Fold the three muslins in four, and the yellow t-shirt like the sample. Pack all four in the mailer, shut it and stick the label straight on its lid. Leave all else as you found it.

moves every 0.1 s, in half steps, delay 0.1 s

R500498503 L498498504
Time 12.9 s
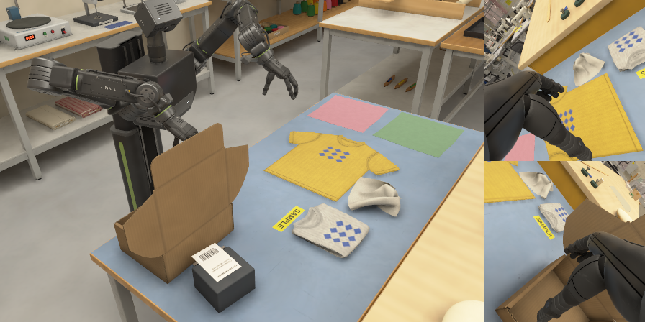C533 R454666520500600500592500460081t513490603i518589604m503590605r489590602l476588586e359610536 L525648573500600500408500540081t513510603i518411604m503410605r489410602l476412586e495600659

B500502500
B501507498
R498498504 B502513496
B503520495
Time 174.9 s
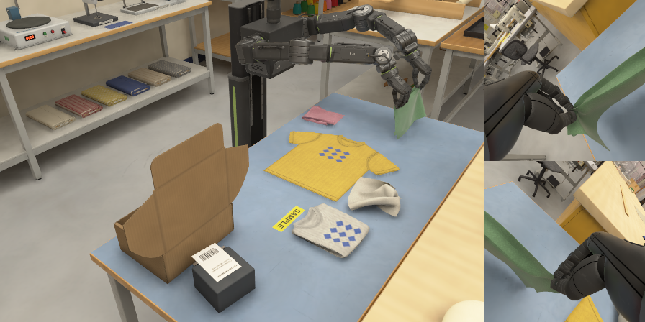C533 R643684622500600500576500435000t514527604i516539604m504537605r489538602l477540592e549638650 L675684662500600500424500565000t516465603i518452605m503462606r489462602l477460591e634635750

B466500500
B482500500
hold
hold
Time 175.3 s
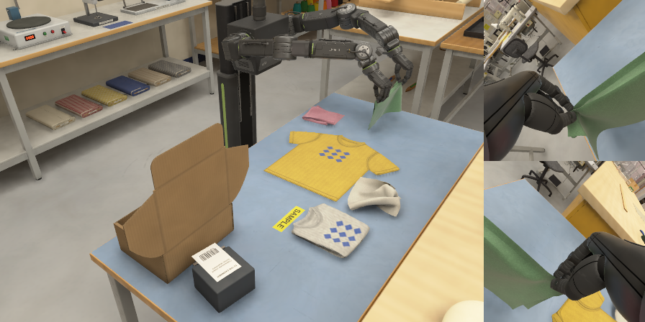C533 R631684632500600500576500435000t514527604i516539604m504537605r489538602l477540592e539639661 L663684672501600500424501565000t516465603i518452605m503462606r489462602l477460591e622637759

hold
hold
hold
hold
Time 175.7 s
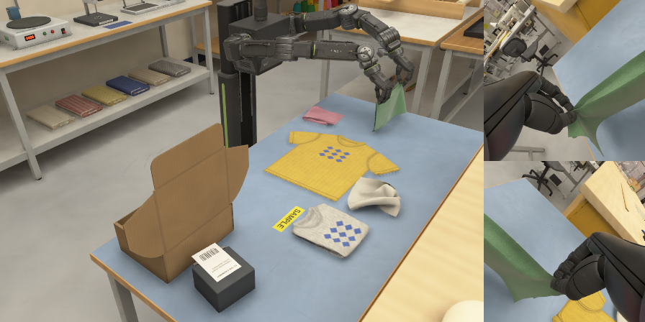C533 R632685631500600500576501435000t514527604i516539604m504537605r489538602l477540592e539638660 L664685671500600500424500565000t516465603i518452605m503462606r489462602l477460591e622636759

hold
hold
hold
hold
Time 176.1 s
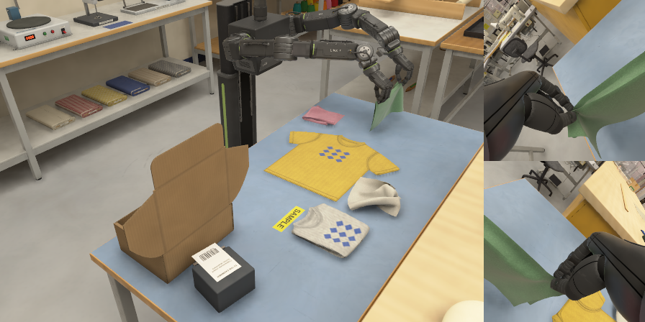C533 R632685631500600500576500435000t514527604i516539604m504537605r489538602l477540592e539638660 L664685672500600500424500565000t516465603i518452605m503462606r489462602l477460591e622636759

hold
hold
hold
hold
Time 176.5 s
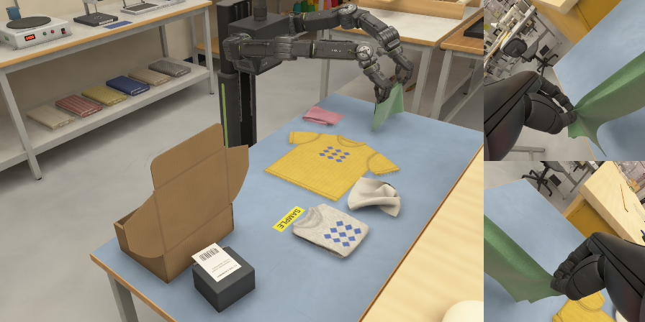C533 R631685632500600500576500435000t514527604i516539604m504537605r489538602l477540592e539638660 L664685672500600500424500565000t516465603i518452605m503462606r489462602l477460591e622636759

hold
hold
hold
hold
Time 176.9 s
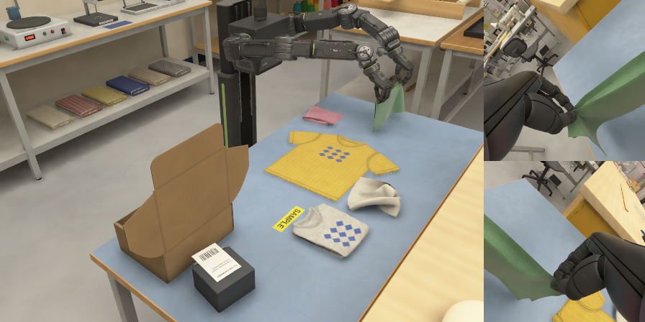C533 R632685632500600500576500435000t514527604i516539604m504537605r489538602l477540592e539638660 L664685672500600500424500565000t516465603i518452605m503462606r489462602l477460591e622636759

hold
hold
hold
hold
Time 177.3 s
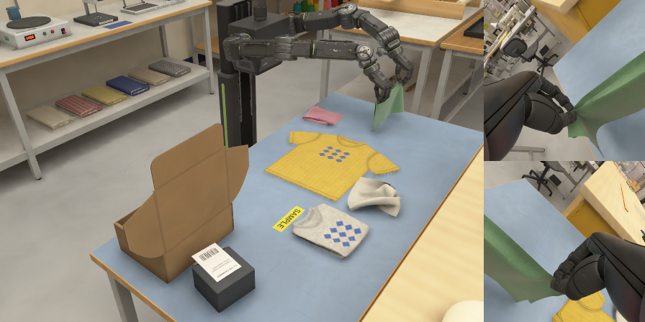C533 R631685631500600500576500435000t514527604i516539604m504537605r489538602l477540592e539638660 L664685672500600500424500565000t516465603i518452605m503462606r489462602l477460591e622636759

hold
hold
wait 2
R496504501 L496504501
R494510500 L496510498
